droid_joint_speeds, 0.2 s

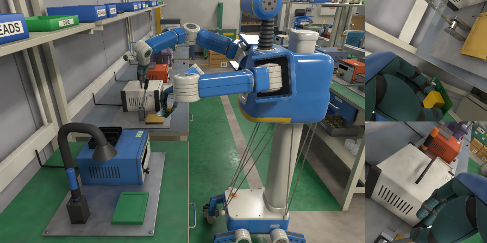R joints 103 45 -96 76 -98 103 -40, 661 -202 240, 14 0 -99, 0 -100 0, 16, tips 15 31 124, 21 62 125, 4 61 125. L joints 83 37 -79 123 41 -92 81, 497 -22 152, 19 19 -96, -94 33 -12, 19, tips 15 -29 124, 22 -63 125, 4 -64 125. Torso joints 584. Base. Camera 396 1168 655, 3 -90 -44, -100 -2 -2

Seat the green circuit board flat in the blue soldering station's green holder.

[0.02, -0.01, -0.07, 0.00, 0.04, -0.05, 0.02, 0.92, 0.000, 0.012, 0.000, 0.000, -0.016, 0.000, 0.000, -0.016, 0.000, -0.15, 0.70, 0.07, 0.48, 0.05, 0.06, -0.08, 0.95, 0.000, 0.000, 0.000, 0.000, 0.000, 0.000, 0.000, 0.000, 0.000, 0.012, 0.000, 0.000, 0.00]
